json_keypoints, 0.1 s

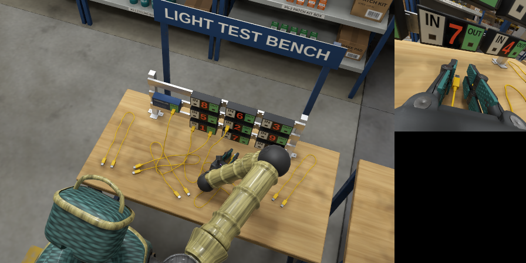R 790 -381 870, 83 -48 -29, -51 -86 -1, 25. Base. Camera -191 -264 2591, 54 4 -84, 11 -99 3
{"arm": {"points": [691.2, -322.6, 904.1, 801.8, -361.5, 869.9, 779.1, -400.0, 869.5]}, "base": [0.0, 0.0, 0.000]}

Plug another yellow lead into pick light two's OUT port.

{"arm": {"points": [691.0, -324.3, 889.7, 801.6, -362.9, 855.5, 779.0, -401.4, 855.0]}}
